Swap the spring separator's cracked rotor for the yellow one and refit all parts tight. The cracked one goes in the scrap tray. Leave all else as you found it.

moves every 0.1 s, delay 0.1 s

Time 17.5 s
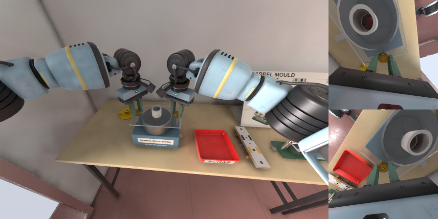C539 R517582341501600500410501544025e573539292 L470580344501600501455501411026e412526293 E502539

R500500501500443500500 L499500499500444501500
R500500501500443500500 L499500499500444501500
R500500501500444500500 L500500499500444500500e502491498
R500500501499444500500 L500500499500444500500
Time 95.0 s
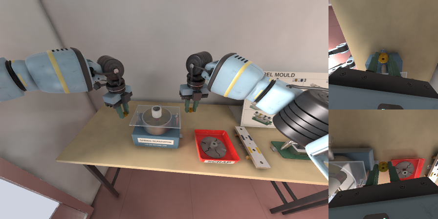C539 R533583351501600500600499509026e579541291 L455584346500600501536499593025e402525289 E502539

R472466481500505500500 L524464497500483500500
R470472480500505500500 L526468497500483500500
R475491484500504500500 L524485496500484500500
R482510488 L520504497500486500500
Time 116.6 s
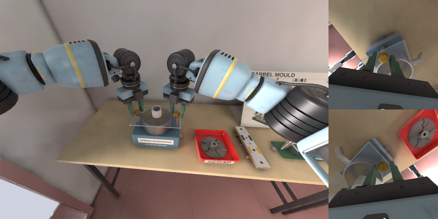C539 R517581341501600499588499452036e573539292 L470580344501600501562499579036e413523292 E502539

R500500500500445500500 L500500500500445500500
R500500500499448500464 L500500500500448500464
R500500500499465500500 L500500500500464500500
R500500500500484500500 L500500500500484500500
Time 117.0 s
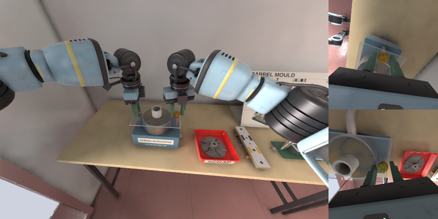C539 R517581341501600500593499538026e573540292 L470580344501600501478499597027e413521292 E502539

R500500500500497500500 L500500500500498500500
R500500500500508500500 L500500500500508500500
R500500500500527500500 L500500500500527500500
R500500500500546500500 L501500500500545500500e500503501
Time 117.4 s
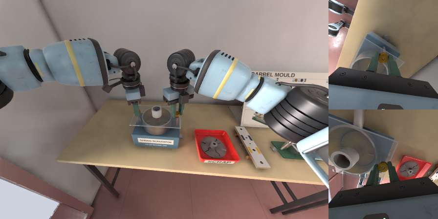C539 R517581341501600499594499535025e573540292 L470580344501600501480499598025e413521292 E502539

R500500500501554500500 L501500500500554500500
R501500500501556500500 L501500500500556500500
R501500500501556500500 L500500500500556500500
R501500500500556499500 L500500499500556500500
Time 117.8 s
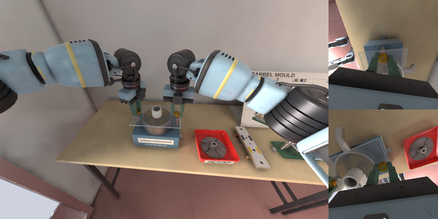C539 R517582341501600500594499467025e574540292 L470580344500600501548499588025e413523292 E502539

R501500500500556499500 L500500499500556499500
R501500500500556499500 L500500499499556499500e498504500
R501500500500555499500e501497499 L500500499500555500500
R502500500500555499500 L500500499500555500500
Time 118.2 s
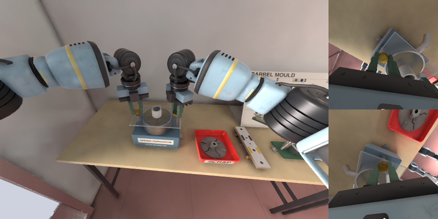C539 R517581341501600500538499408025e573540292 L470580344501600501597499523025e412526293 E502539

R502500500500556499500 L500500499500556500500
R502500499500556499500 L500500499500556500500
R502500499500555499500 L499500499499555500500
R501500499500556499500 L499500499499556500500
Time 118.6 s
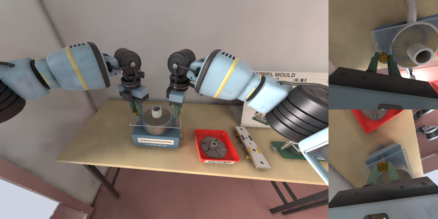C539 R517581341500600500458500409025e574539292 L470580344501600501582500443025e412528293 E502539

R501500499500556499500 L499500499500555500500e498503500
R501500499500556499500 L499500500500556499500
R501500499500556499500 L499500500499556500500
R501500498499555499500 L499500500500555500500
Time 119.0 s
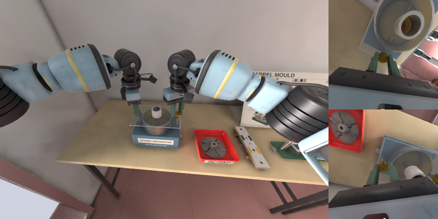C539 R517582341500600500404500471025e574539292 L470581344501600501513501401025e411531294 E502539

R501500498499555499500 L499500500500555500500
R501500498499556499500 L499500500500556500500
R501500498499556499500 L499500500500556500500e500501500
R500500498499555499500e500496499 L499500501500555500500
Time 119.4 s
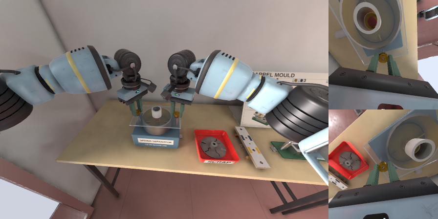C539 R517582341500600500415500552025e574539292 L470581344501600501435501424025e411533294 E502539

R500500499499555499500 L499500501499555500500
R500500499499556499500 L499500501499556500500
R500500499500555499500 L500500501500555500500
R500500499500551499500 L500500501500551500500
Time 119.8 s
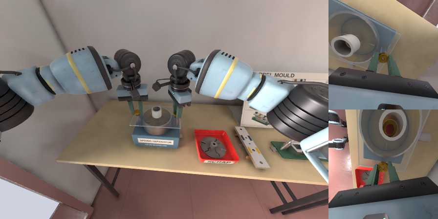C539 R517582341501600500482500598025e574538292 L470581344501600500400501498025e411534294 E502539

R500500499500533500500 L500500501500533500500
hold
hold
hold
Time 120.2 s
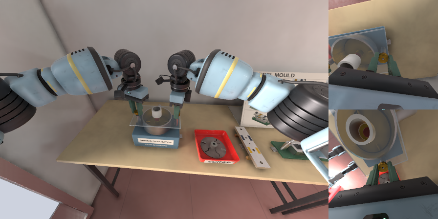C539 R517582341501600500531500595025e574538292 L470581344500600501411500546025e411535295 E502539

R500500499499500500511 L500500501500500500511
hold
R500500500
hold
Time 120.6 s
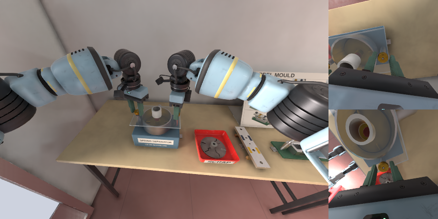C539 R517582341501600499531500595036e574538292 L470581344500600501411500546036e411535295 E502539

R500500500500487500500 L500500500500487500500
R500500500500465500500 L500500500500465500500
R500500500500450500500 L500500500500450500500
R500500500500445500500e501501500 L500500500500445500500e499494499
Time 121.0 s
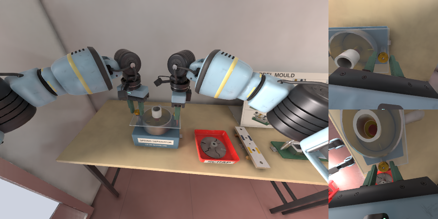C539 R517582341501600499497501600036e574538292 L470581344500600501401500513036e411535295 E502539

R500500500500444500500 L500500500500444500500
R500500500500444500500 L500499500500444500500
R499499500500445501500 L500499500500445500500
R500501500499444500500 L500500500500444500500
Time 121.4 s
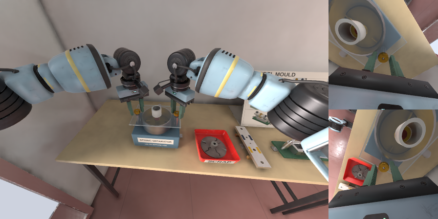C539 R517581341501600500431501573036e574537292 L470580344501600500417501444036e411532294 E502539

R500500501500445500500 L500500500500445501500
R500500500500444500500 L500500500500444501500e501494499
R500500500500445500500 L500500500500445500500
R500500500499444500500 L501500500500444500500
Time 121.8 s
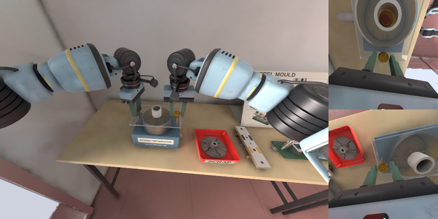C539 R517581341501600500401501487036e574538292 L470580344500600501497501400036e411530294 E502539

R500500500499444500500 L500501500500444500500
R500500500500444501500 L500500500500445500500e501492499
R500500500500444501500 L500499500500444501500
R500500500500445500500 L500499499500444501500
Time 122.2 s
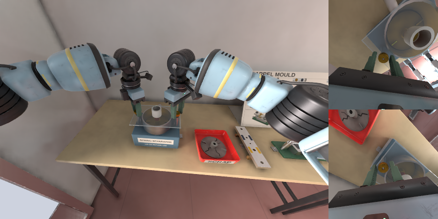C539 R517581341501600500443501418036e574539292 L470580344501600500572500431036e412528293 E502539

R500501500499445500500 L500501500500444500500
R500500500499444500500 L499501500500445500500
R500500500500444500500 L500500500500445500500
R500500500500444500500 L500499500500444501500
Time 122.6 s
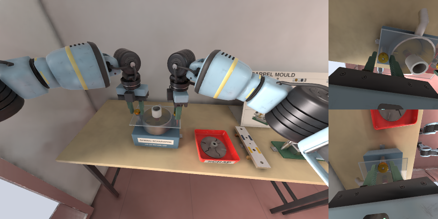C539 R517581341501600499513499401036e573539292 L470580344501600500600499497036e412527293 E502539

R500500500500444500500 L500500500500444501500e502491498
R500500500499445500500 L500500500500444500500
R500500500499445500500 L500500500500445500500
R500500500500445500500 L500500500500445501500
